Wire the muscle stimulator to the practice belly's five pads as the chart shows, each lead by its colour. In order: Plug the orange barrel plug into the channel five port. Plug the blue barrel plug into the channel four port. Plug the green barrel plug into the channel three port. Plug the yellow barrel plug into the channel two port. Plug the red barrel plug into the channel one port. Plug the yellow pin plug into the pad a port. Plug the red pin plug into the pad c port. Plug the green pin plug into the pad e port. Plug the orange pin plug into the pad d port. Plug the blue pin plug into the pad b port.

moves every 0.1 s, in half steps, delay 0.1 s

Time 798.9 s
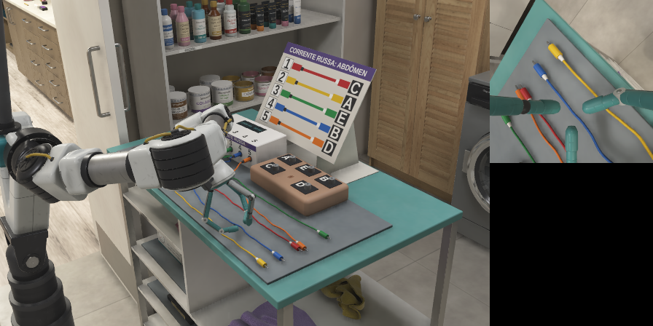C526 R495700543539587471440549564029t500479668i518511667m482511668e463617478

R528518395500532517500
R521524414500526514500
R514522435500520508500
R507516456500512506500
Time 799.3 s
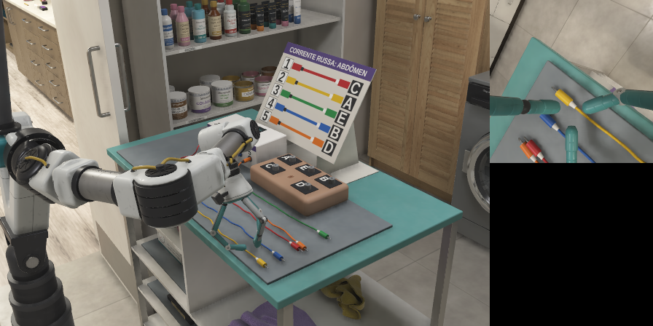C526 R498704528527590466446543573029t500479668i518511667m482511668e458624469

R504508476500508503500
hold
hold
hold
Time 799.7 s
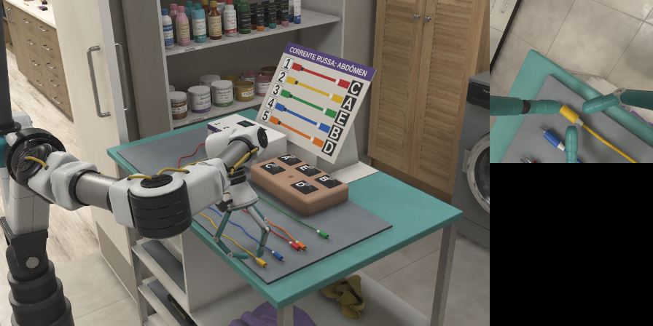C526 R499706524523591465449542575029t500479668i518511667m482511668e456627465

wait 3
R497496503
hold
hold
R497496500
R497496500
hold
hold
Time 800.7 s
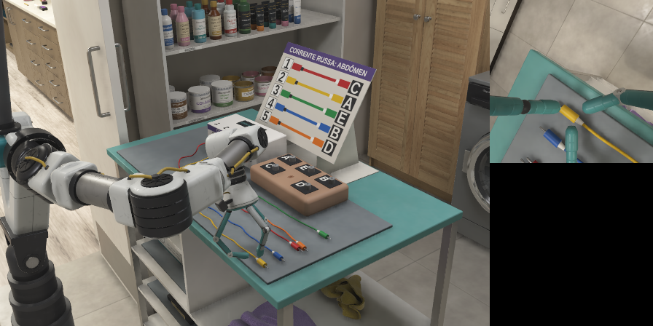C526 R499705524523591465449542575029t500479668i518511667m482511668e456627465

R503502503
R510508504499498499500
R516518504
R516524507
R510526504
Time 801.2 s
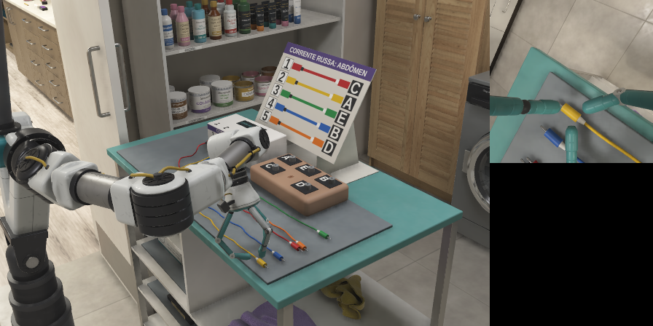C526 R501707525524591465449543575029t500479668i518511667m482511668e457627467

R504524501e504514501
R500518500e501520496
R497512500e500520494
R499506501
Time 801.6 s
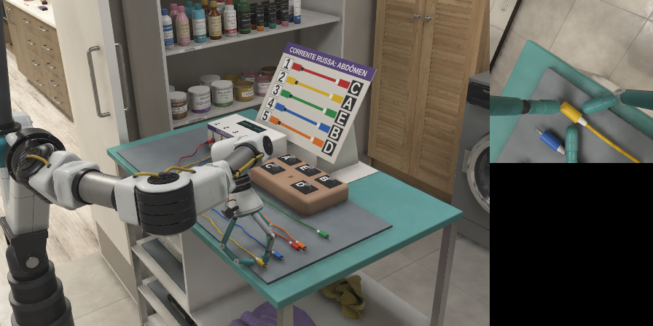C526 R502711525524590465449543575029t500479668i518511667m482511668e458628467

hold
hold
Rm499501501
Ri500501502
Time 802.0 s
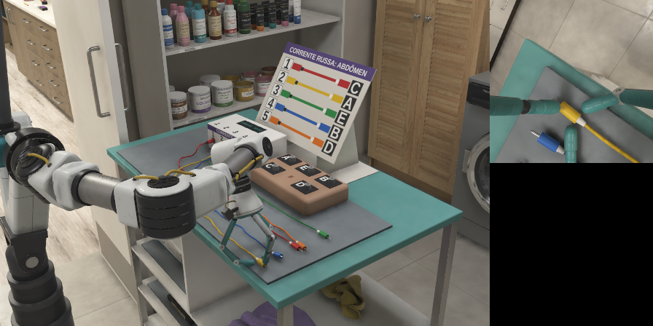C526 R502712525524591465449542575028t500479668i518509666m483509667e458629467

Ri500502502m499502502
Rt500505500i496499501m504499501
hold
Rt500505500
Rt500500499i496499501m504498501
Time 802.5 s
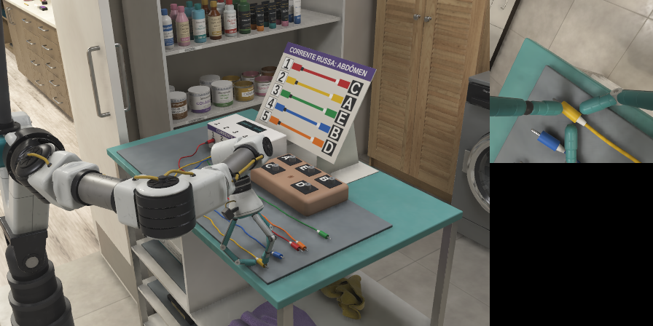C526 R502712525524591465449542575023t500482668i516508667m484509667e458630467

Ri496498501
Ri496498500m504498500
Ri495498500m504498500
Ri495498500m505498500
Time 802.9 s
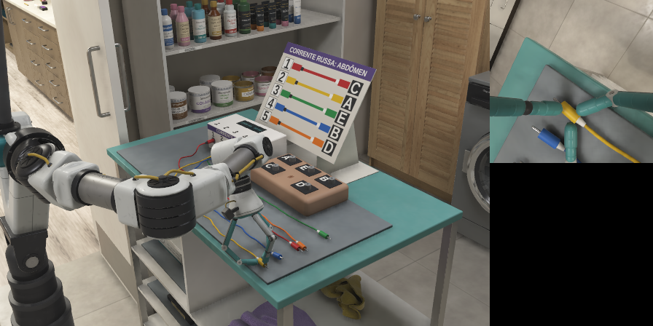C526 R502712526524591465449542575019t500482667i512506667m486507667e458630467

Ri500501500
Ri499500500m501500500
Rt500503499i496498498m504499498
Rt500505498i493496497m506497497
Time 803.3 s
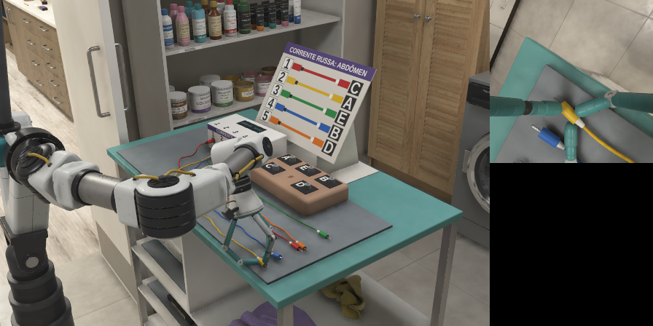C526 R502712526524591465449542575017t500481667i510506667m487507667e458630467

Rt500507497i492496496m508496496
hold
R497498497
R496494499
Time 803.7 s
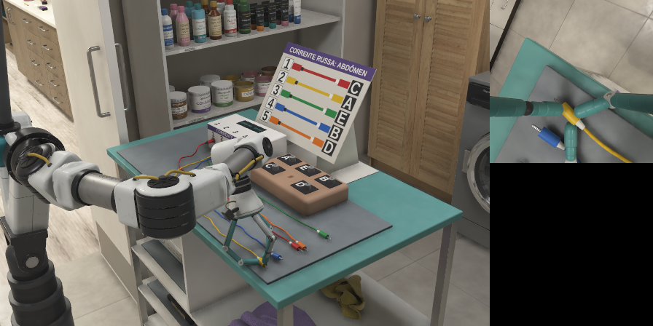C526 R502712525524591465449542575015t500483667i509505667m487507666e458630467

R496484499
R496474499
R497468500
R496470501
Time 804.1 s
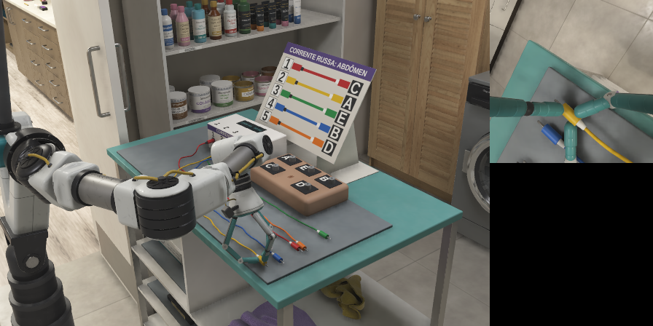C526 R502709525524591465449542575014t500484666i509505667m488506666e458629467

R496478501
hold
R499492501
hold
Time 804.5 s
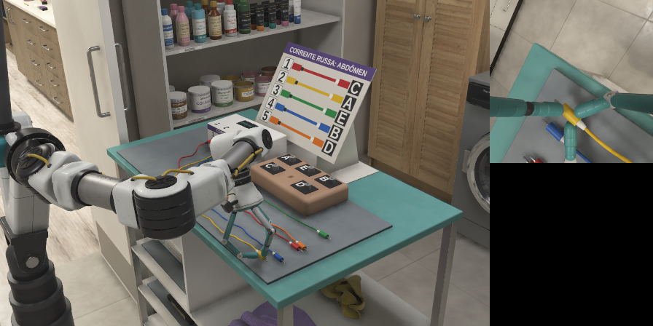C526 R502707525524591465449543575014t500484666i509505667m488506666e458629466

hold
hold
R499492504501500501500t500507497i491494495m509496497
R500484511504502501500t500509495i488493493m512494495
R506470531511504503500m512494494
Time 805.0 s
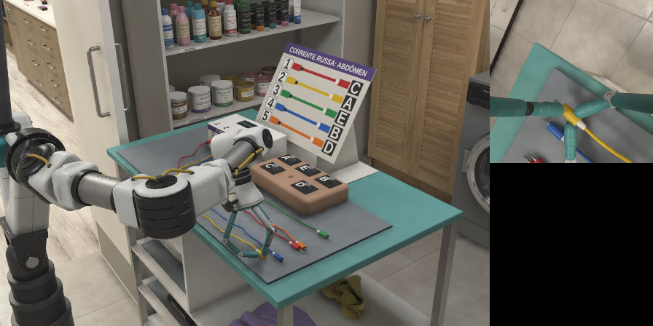C526 R502706526524591466449542575014t500484666i510505667m488505666e458629467

R510458552517508506500t500509495
R517452579524510507500i487493493
R523454602528514508500
R525460616533514510500
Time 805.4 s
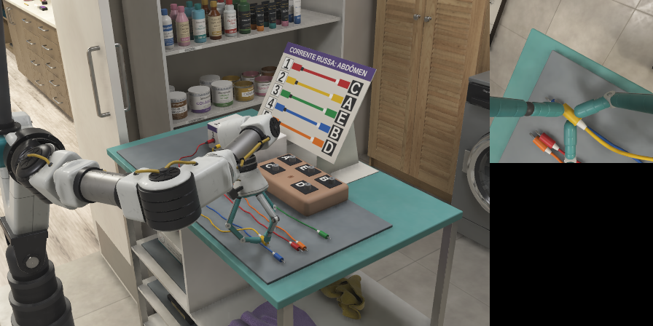C526 R504700535519594473451533581013t500484666i510505667m489505666e460626470

R527466623534514511500e533472561
R527468626534514511500
R528468627534514511500
R528468627535516510500
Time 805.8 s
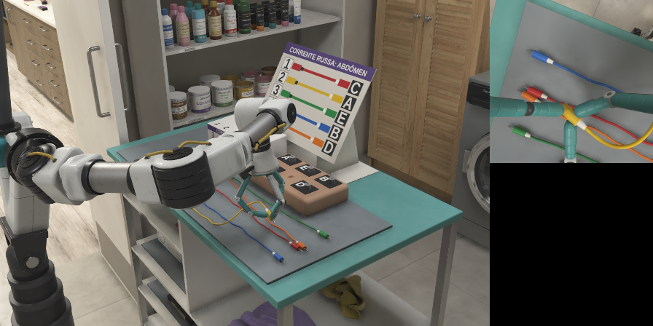C526 R509695556511599490456514589013t500484666i510505667m489505666e465621480

R528472627535516510500
R527472626535516510500
R527472626535514510500
R527472626535514510500
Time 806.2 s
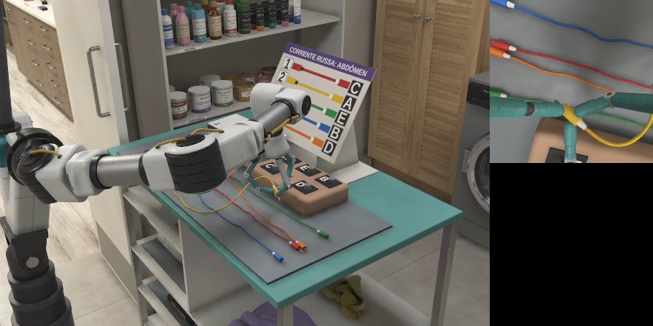C526 R513691578505600508465494593013t500484666i510505667m489505666e470620491

R527472626535514510500
R527472626535514510500
R527472626535514510500e521510566
R527472626535516510500e518516564
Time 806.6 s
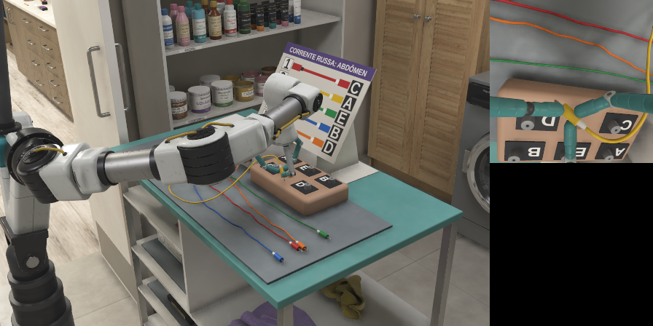C526 R518687601500596527473474593013t500484666i510505667m489505666e474621502

R525472627534516508500e518516569
R525474627535516510500
R525474627535516510500
R524478620535514510500
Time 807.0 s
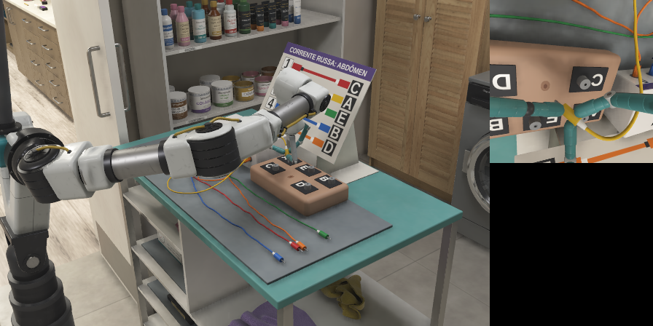C526 R523682626496588547485453587013t500484666i510505667m489505666e477624516

R521484612533514510500m512495493
R517502588527512507500
R511518559523512506500
R504528530517508503500
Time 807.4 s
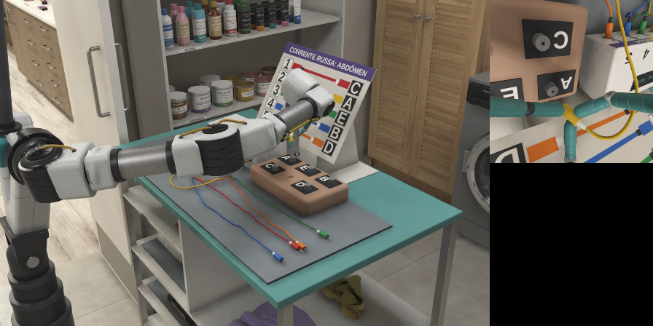C526 R526680641495581559493441580013t500484666i510505667m489505666e479628524

R500528511
R497522503506502500500
hold
R496506501
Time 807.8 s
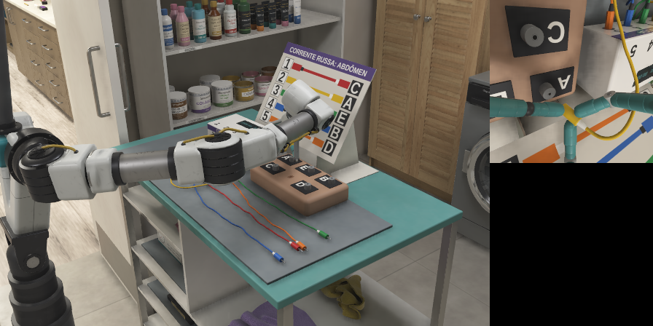C526 R527685644496577564496436577013t500484666i510505667m489505666e479634523

hold
hold
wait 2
R497502500
R499506501
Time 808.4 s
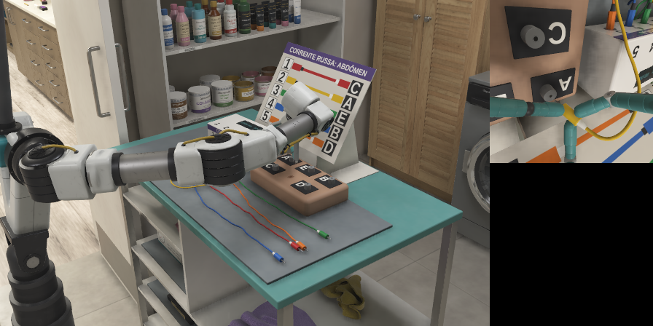C526 R527685644496577564496436576013t500484666i510505667m489505666e479634523

R499512501
R499512501
R496512501
R494510500
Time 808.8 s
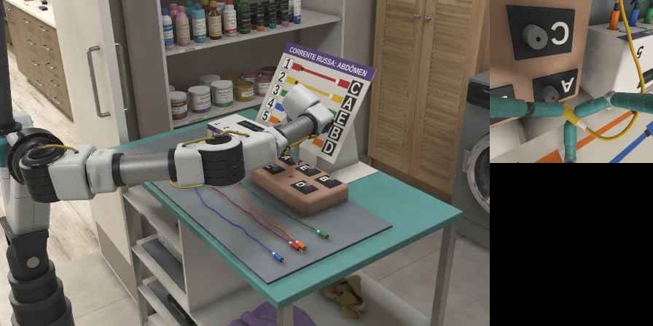C526 R527687644496577564496436576013t500484666i510505667m489505666e479635523

R494508500t500508496m513496493
hold
R497500500
hold
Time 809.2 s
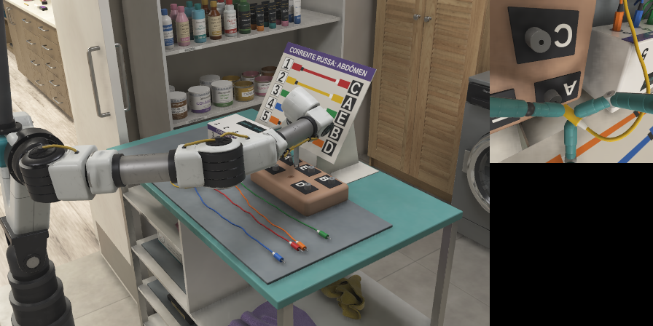C526 R527689644496577564496436576013t500485666i510505667m489505666e479636523

hold
hold
R496500499492500500500
R496502496483500500500t500506497i486494492m512495492
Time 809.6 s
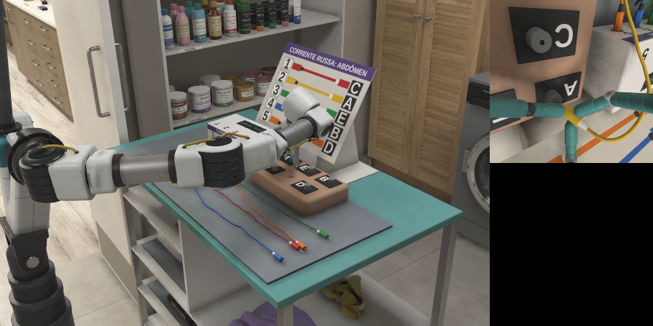C526 R527689644496577564496436577012t500485666i510505667m489506666e479636523

R496502496473500499500
R496500493467500499500
R497500492463500497500i486495493
R499500487462500499500
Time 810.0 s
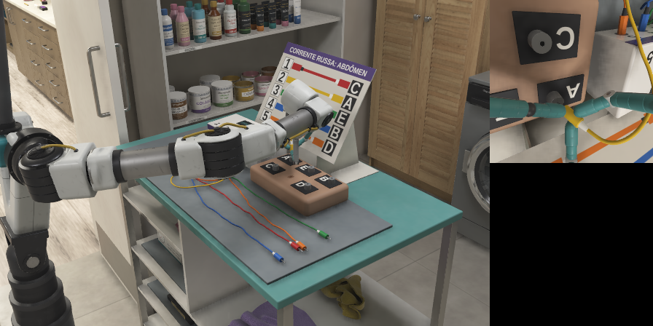C526 R526690644497584555495445584012t500486666i510504666m489506665e479631529

R499502487463500497500t500501500i486496493
R500506489466500497500t500502499i487495493m511494495
R499508490476500499500
R499510493m511495496
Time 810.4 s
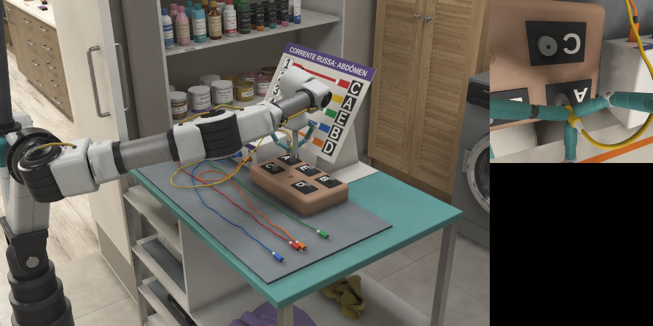C526 R526690641497593537495463593008t500491663i510503666m489505664e477626540

R499510493m511496496
hold
R499502499i488495494
R499496499
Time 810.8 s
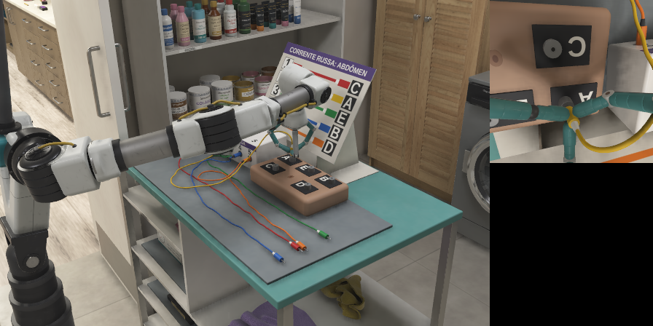C526 R527691640498595531495469595008t500491663i509503666m489504665e477625543

Rm512497495
hold
hold
R497498500t500507496i481492489m517493490
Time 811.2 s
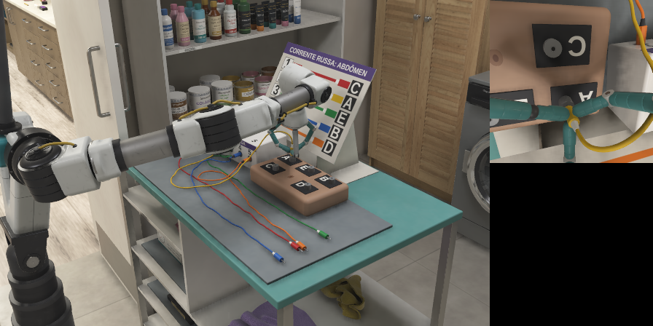C526 R527691640498595531495469595008t500491663i510503666m489504665e477625543

R496500501t500511493i477490485m522491486
R497504500t500511492m522491485
R497510497t500510493i476489484m523491485
R499520496t500509494
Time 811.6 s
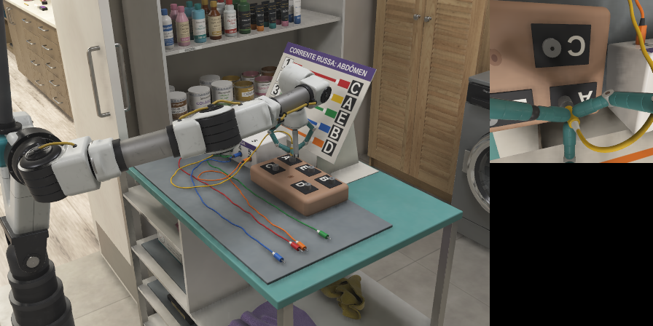C526 R527691640498595531495469595007t500492662i509503666m489504665e477625543

R497532494t500508495
R499534496
Rt500507496
Rt500508495m521489487
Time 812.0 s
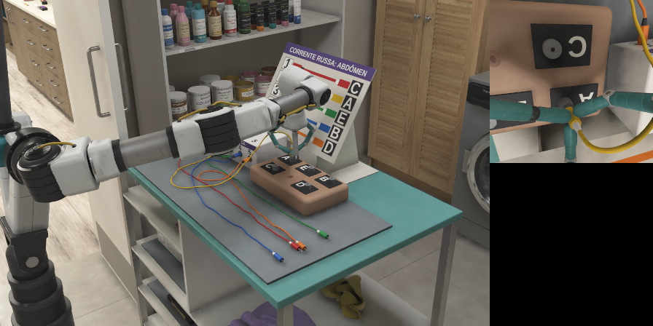C526 R527693640498595532495468595006t500493660i509503666m489505664e477626543

R497516497
R497506497
R499498499
R497496500
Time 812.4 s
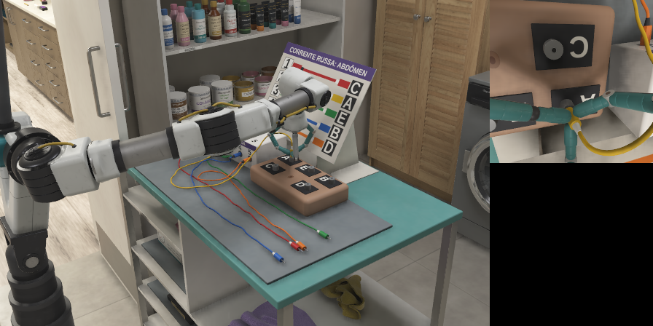C526 R527694640498595531495468595006t500493660i509503666m489505664e477626543

hold
R497496497
hold
hold
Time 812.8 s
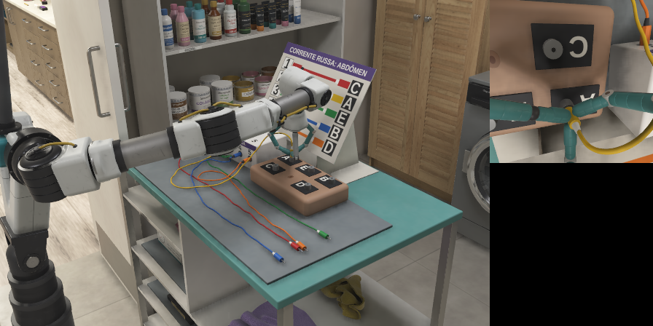C526 R527693640498595531495469595006t500493660i509503666m489505665e477626543

Rt500505497i487494493m512494494
Rt500499500i499500500m501500500
Ri501500500m499500500
Rt500498500i501501500m499501500
Rt500498500i501501500m499501500
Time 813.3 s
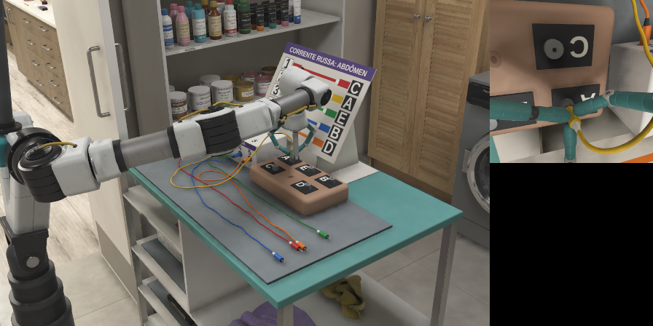C526 R527693640498595531495469595008t500492661i510503667m488505665e477626543

Rt500497500i502501500m498501500
Rt500493503i508506500m494504501
Rt500492505i508507500m495504501
Rt500493505i505505500m497503501
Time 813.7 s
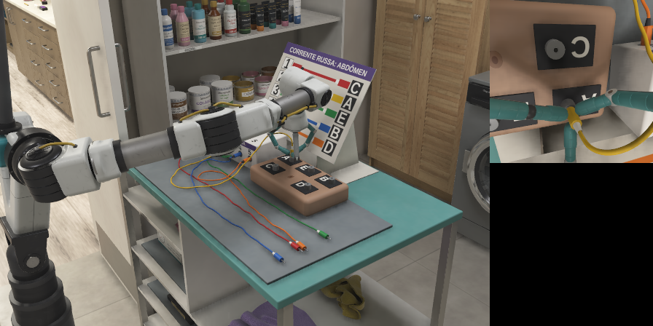C526 R527693639498595531495469595020t500486662i516507667m484508666e477626543

Rt500496503i501501500m499501501
R496496501t500498502i499500500
R496492501
R496486499t500499501
R496474493
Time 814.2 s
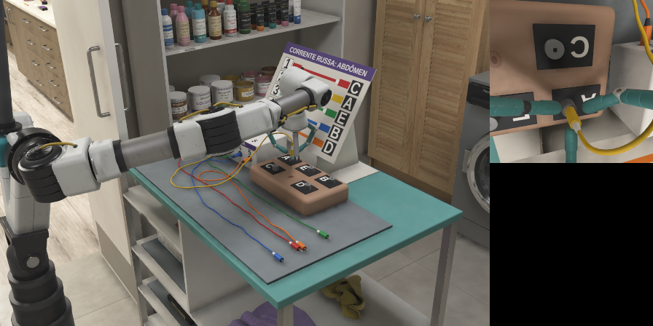C526 R527693640498595531495469595028t500480667i518510667m482510667e477625543

R497464477499500499500
R497454458
R496458434494496497500
R496470411487492496500
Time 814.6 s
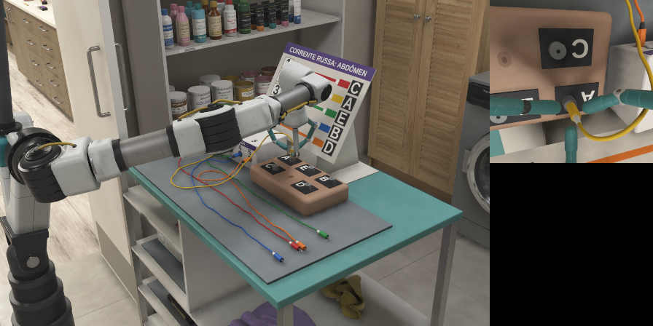C526 R527689637498595531494469595028t500479668i518510667m482510667e477623540

R492490393480486494500
R489508381475482492500
R486518376472480492500e496478434
R484522374469478492500e492480435
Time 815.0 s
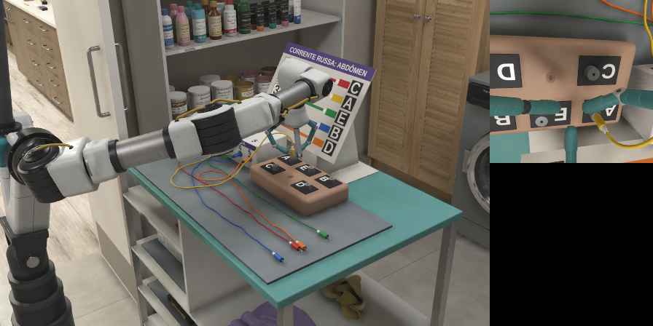C526 R526687617500598521486480597028t500479668i518510667m482510667e477618525

R483524373469478492500
R484526374467478490500
R484526374467480490500
R484526374467480490500
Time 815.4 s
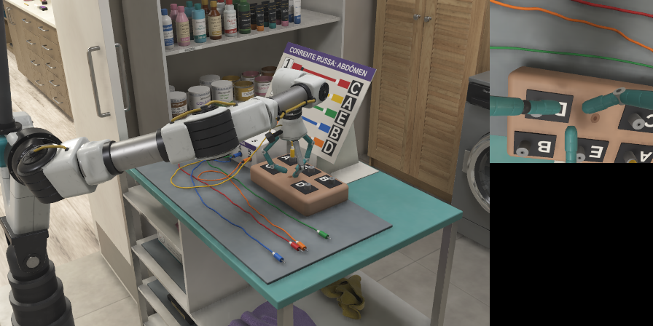C526 R525691595505600504473497596028t500479668i518510667m482510667e475615514

R484524374467480490500
R484526374467478490500
R483526373469478492500
R484526374469478492500
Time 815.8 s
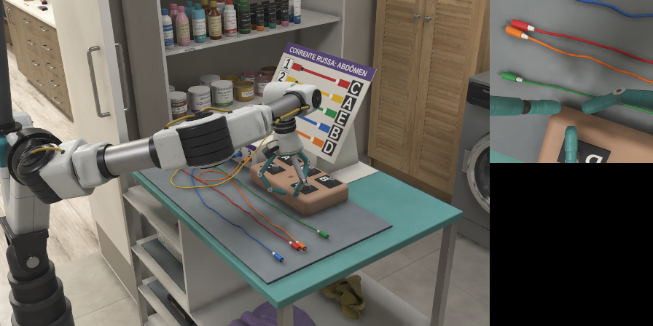C526 R523695576510599489464514592028t500479668i518510667m482510667e473615505

R483528378469480492500
R484530388472480492500
R486532404473484493500e487528448
R489530418479486493500e487526453
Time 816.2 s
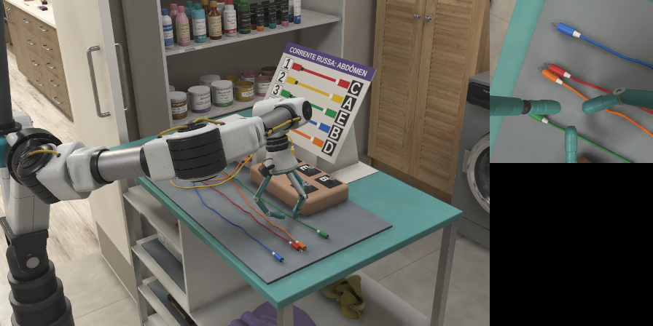C526 R522700554518595475454531583028t500479668i518510667m482510667e470616493

R492526438483490494500
R493518459487492496500
R493510479
hold
